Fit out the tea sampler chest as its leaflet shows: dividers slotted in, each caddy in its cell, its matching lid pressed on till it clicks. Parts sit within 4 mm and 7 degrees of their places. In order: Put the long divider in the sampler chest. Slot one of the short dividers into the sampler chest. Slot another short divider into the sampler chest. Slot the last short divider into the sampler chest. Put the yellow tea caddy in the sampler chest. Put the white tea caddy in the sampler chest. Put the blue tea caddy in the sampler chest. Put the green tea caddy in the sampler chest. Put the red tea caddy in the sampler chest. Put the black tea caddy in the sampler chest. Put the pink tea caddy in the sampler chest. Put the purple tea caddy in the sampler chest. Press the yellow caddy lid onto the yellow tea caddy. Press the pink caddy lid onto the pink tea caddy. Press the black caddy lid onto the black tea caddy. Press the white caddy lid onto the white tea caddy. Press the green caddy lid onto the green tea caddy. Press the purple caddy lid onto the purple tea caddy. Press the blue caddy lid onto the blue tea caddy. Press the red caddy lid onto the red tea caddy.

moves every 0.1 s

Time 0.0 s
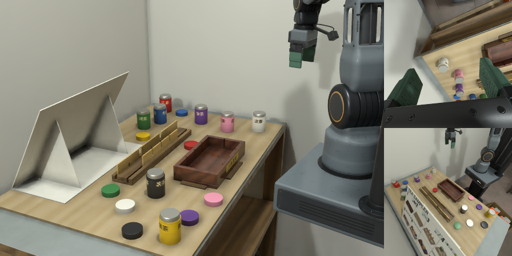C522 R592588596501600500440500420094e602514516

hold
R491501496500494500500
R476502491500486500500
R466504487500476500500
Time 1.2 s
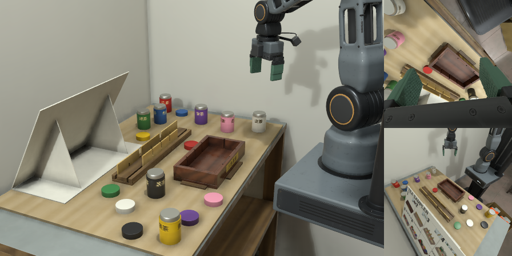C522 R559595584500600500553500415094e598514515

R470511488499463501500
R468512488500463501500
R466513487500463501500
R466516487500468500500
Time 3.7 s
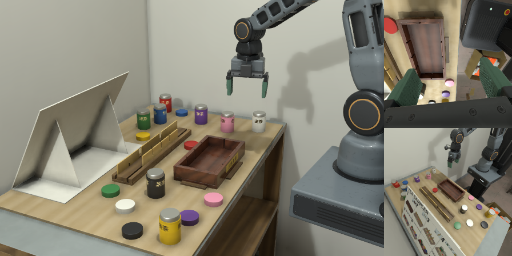C522 R545605568501600499596499473094e597517514

B490500503
B491500502
B491500502
B492500502
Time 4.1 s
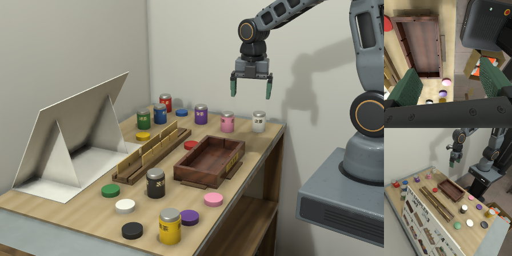C522 R547606565501600499596499474094e600517511

B493500502
B494500502
B496500501
B497500501
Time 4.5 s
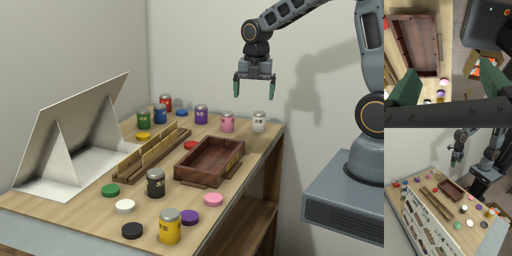C522 R549605563501600499597499474094e602517510

hold
hold
hold
B499500499
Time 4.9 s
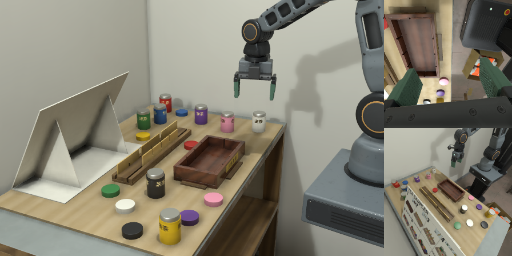C522 R549605563501600499597499474094e602517510

hold
B499500500
B498500501
hold
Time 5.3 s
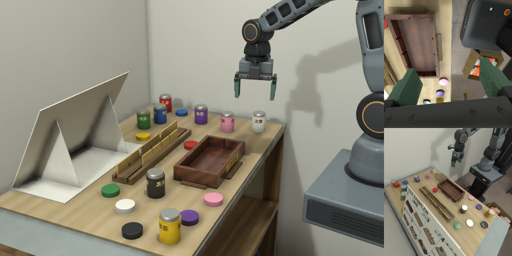C522 R550606563501600499597499474094e602517509

B497500501
B497500501
B496500501
B497500501
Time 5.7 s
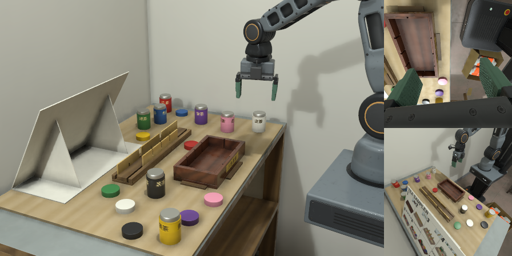C522 R550605562501600499597499475094e603517509

B496500501
B496500501
B495500501
B496500501
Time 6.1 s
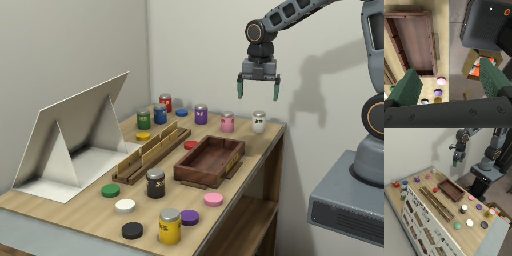C522 R552605561501600499597499475094e605517507

B495500501
B495500502
B495500502
B501500500
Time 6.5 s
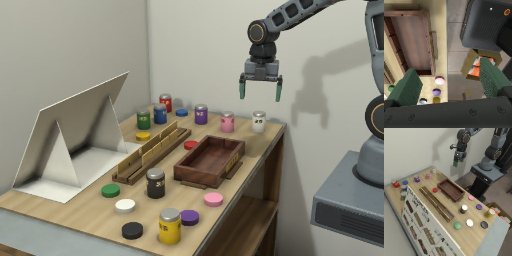C522 R553605559501600499597499475094e606517506

hold
hold
hold
hold
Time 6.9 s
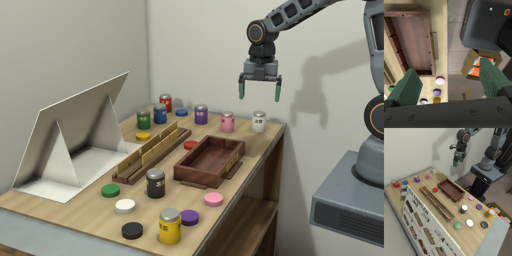C522 R553605560501600499597499475094e606517507

hold
hold
hold
hold
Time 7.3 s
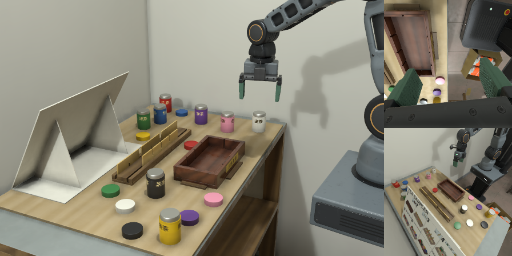C522 R553605560501600499597499475094e606517507

hold
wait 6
B501500500
B504500499
B506500498
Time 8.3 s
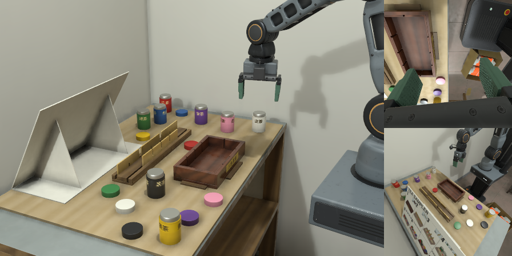C522 R552605560501600499597499475094e605517507

B505500498
B500500500
B506500499
B521500494
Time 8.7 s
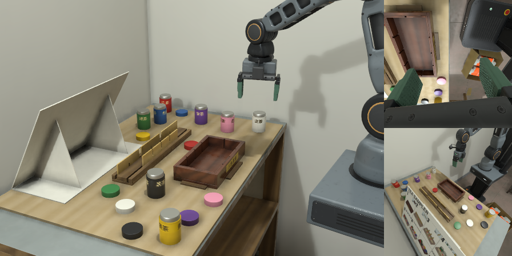C522 R551605562500600500597500475094e604517508

B539500488
B549499484
B550499484
B544499486
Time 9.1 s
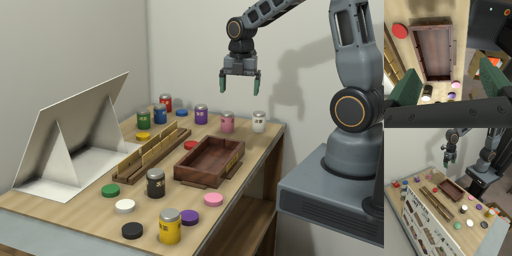C522 R538606577501600499596499470094e590517520

B530500492
B514500499
B507500512
B511500530
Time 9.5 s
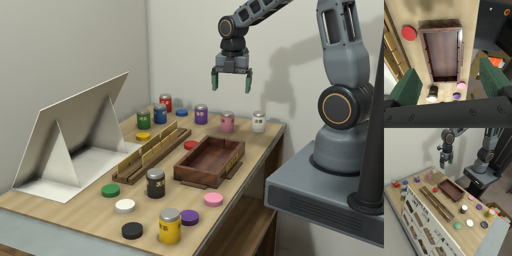C522 R532605580500600499596500471094e584517525

B519501548
R497501500 B523501558
B523501558
B519501548
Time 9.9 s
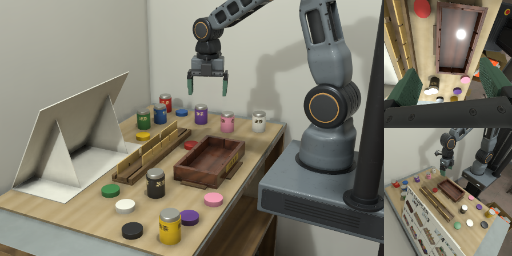C522 R512605571501600499599499487094e573517525

B513500533
hold
R502499501
hold
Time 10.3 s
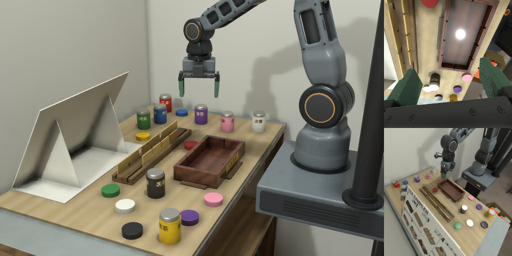C522 R508605569501600500600499491094e568517525

hold
hold
hold
R491485499501499500500
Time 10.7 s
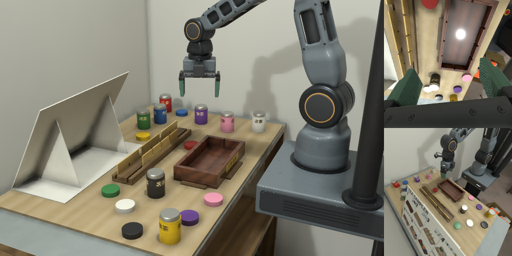C522 R508605569501600499600499491094e569517525

R480469499501497500500
R468459499503493500500
R460458498505489500500
R452460498508484500500
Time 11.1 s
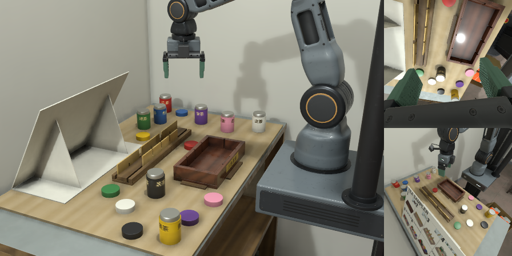C522 R494588569501600505600499502094e566518524

R447465498510480501500
R443472499511476503500
R439479498512474504500
R437485498513472505500
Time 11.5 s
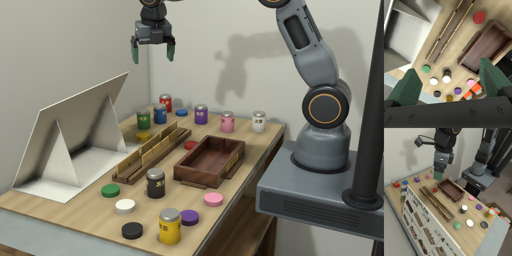C522 R470577568493598520593499536094e553522526

R434491498514471507500
R433498498513471509500
R433505497511471510500
R434512496510472510500
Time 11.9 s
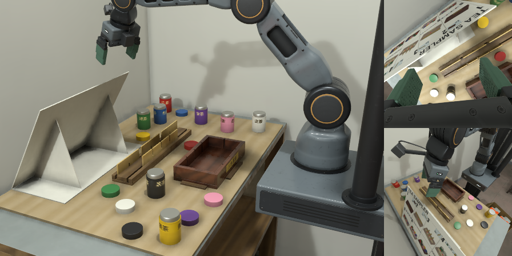C522 R442577567472591529571499571094e539532527

R436518496509474511500
R439525496507478510500
R445531496505482508500
R456533497503488506500
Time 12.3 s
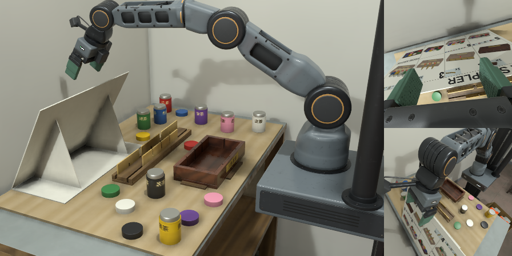C522 R419587566454585526547499588094e525548529

R468530498502493504500
R483518500
R493508500
hold
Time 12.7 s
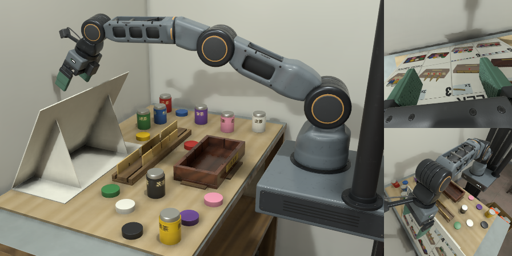C522 R412593565451583525544499590094e518559530

hold
hold
hold
R514487504499505499460
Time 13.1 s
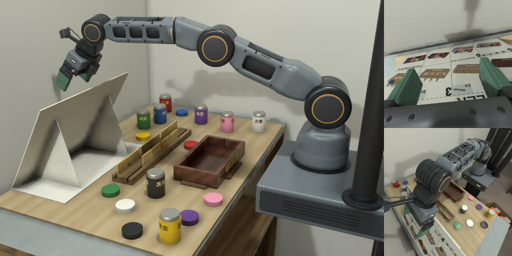C522 R413594565451583525545499590094e518559530

R529475508497512497460
R543471512495522494460
R549480513492530490500
R549490513491535489460
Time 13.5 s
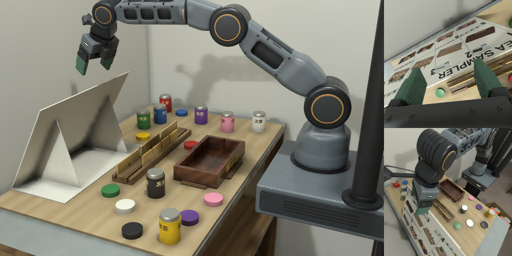C522 R430583570469589532572501569074e526546530

R547495512490536490460
R545502510488536492460
R543507509487537494466
R543513509487537495500
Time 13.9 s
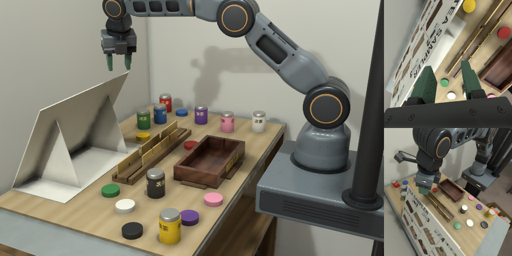C522 R446584573490596527595501530042e531541531

R543519509486536497500
R544528508486535499500
R544536508487534500500
R540545508489530501500
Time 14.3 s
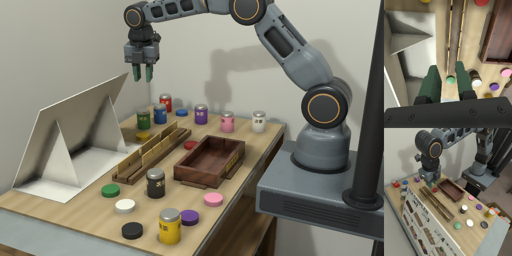C522 R467597577501600508597501475026e539534535

R534551508491523502500
R527549506495514501500
R519540504498507500500
R509523502499502500500
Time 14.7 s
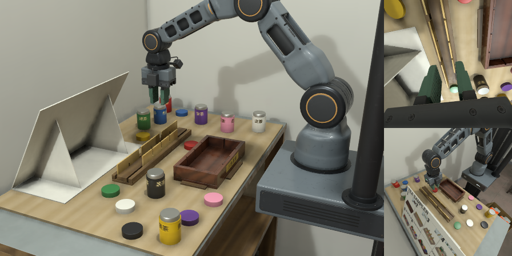C522 R476615579501600502591500458026e543532538

R503508501
R500500500500500500500
hold
hold
R500500500
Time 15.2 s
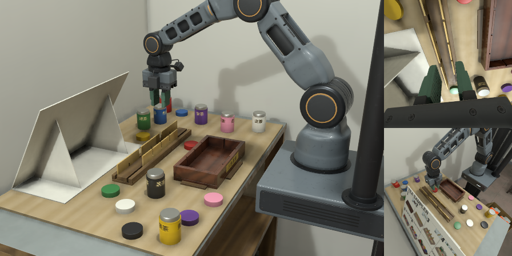C522 R477617579501600501590500457026e543533538

R500504500e500504500
R500511500e500511500
R500519500e500518500
R500525500e499522501
